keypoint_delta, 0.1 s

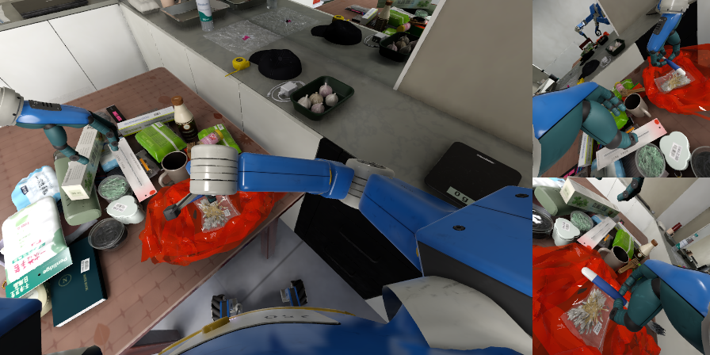R -144 456 276, 0 100 0, -52 0 86, 2, tips 17 32 107, 19 54 108, 6 45 62. L -379 368 327, 6 100 -7, -75 0 -67, 48, tips 15 -15 124, 21 -78 125, 4 -78 125. Base. Head -10 55. Camera 574, 0 82 57, 100 0 0

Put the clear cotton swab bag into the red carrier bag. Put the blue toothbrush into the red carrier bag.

R500541500498500503502500495t500503498i502491494m500500500 L501500500496500497503500503t500500500i500500500m500500500 B500500500
